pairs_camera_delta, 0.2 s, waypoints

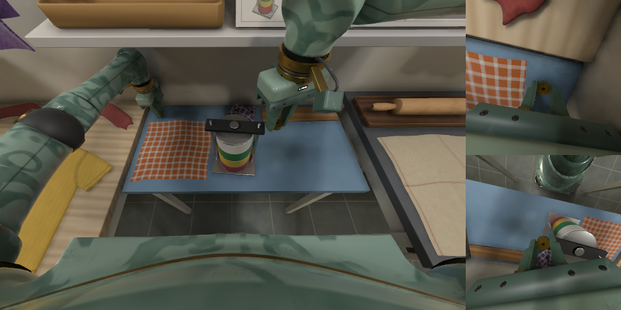R 98 -73 345, -1 48 88, -90 37 -21, 24. L -309 -179 657, 0 48 88, 0 -88 48, 24. Base. Camera 505, 0 -48 -88

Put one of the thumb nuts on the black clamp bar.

R: position x=-10 y=-3 z=+2 rotation rx=+0.3 ry=-3.2 rz=-5.9 grip=-24 | L: position x=+0 y=+0 z=+0 rotation rx=+0.0 ry=+0.0 rz=-0.1 grip=-10 | base forward=+0 left=+0 turn_left=+0.0
